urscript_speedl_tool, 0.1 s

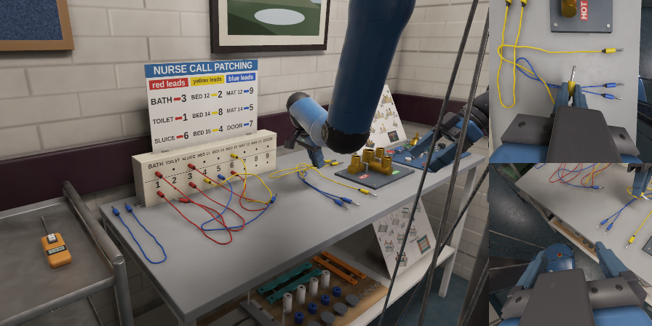R 444 277 789, -68 73 4, 5 0 100, 94. L 248 391 1067, 37 91 18, 45 0 -89, 13. Base. Camera 1269, 0 35 94, 100 0 0

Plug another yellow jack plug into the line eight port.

speedl(in_tool([0.000, 0.000, 0.000, 0.00, 0.00, 0.00]), a=5) # right
rq_move(0) # right
speedl(in_tool([-0.058, -0.124, -0.055, 0.67, 0.01, -1.52]), a=5) # left
rq_move(254) # left
set_base([0.000, 0.000, 0.00])
